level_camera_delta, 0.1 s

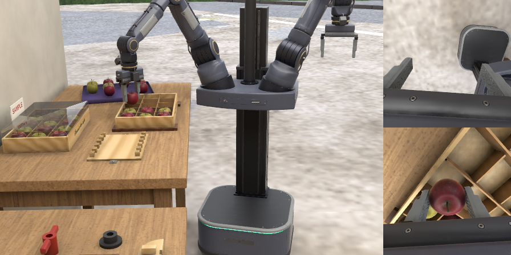R -267 492 1949, 0 100 1, 71 0 70, 54. L 583 327 1921, 0 100 0, -96 0 27, 110. Base. Camera 578, -1 31 95, 100 3 0

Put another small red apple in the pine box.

R500516500500500500492 L500500500 B500500500
